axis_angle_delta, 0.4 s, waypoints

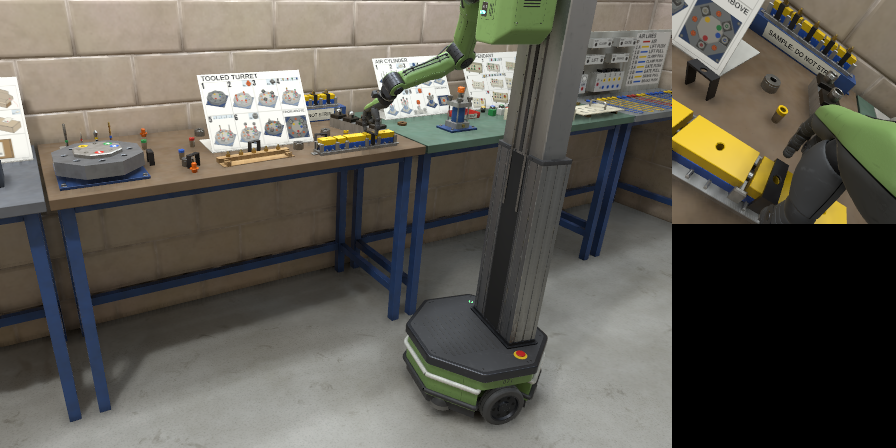R 306 -468 928, 4 2 -100, 24 -97 -1, 41, tips 15 8 124, 15 85 125, 6 43 72, -10 41 63. Base. Camera 1030 1537 1472, -26 -87 -41, -96 27 3

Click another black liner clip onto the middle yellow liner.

position: 0.0 0.0 2.1; rotation: -0.99 -0.16 0.00 1.4; gripper: 4.2; thumb: 0.0 -0.1 0.0; index: 0.0 0.1 0.0; middle: 0.0 0.0 0.2; ring: 0.0 -0.1 0.2
